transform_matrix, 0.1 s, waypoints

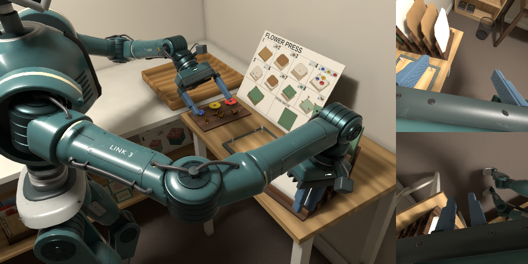R 515 -400 210, -23 1 -97, -97 2 23, 23. L 458 -8 264, 24 -76 -61, -95 -30 0, 110. Base. Camera 180 -809 793, 22 77 -60, 94 -33 -9
right matrix: -0.026 -0.972 -0.233 0.515 -1.000 0.024 0.012 -0.400 -0.006 0.233 -0.972 0.210; gripper: 0.023
left matrix: 0.184 -0.953 0.243 0.458 -0.580 -0.304 -0.756 -0.008 0.794 -0.002 -0.608 0.264; gripper: 0.110
base: 0.000 0.000 0.000

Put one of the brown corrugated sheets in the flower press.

right matrix: -0.026 -0.972 -0.232 0.515 -1.000 0.025 0.010 -0.400 -0.004 0.232 -0.973 0.211
left matrix: 0.184 -0.953 0.242 0.457 -0.579 -0.304 -0.756 -0.007 0.794 -0.001 -0.607 0.265
base: 0.034 0.015 0.166
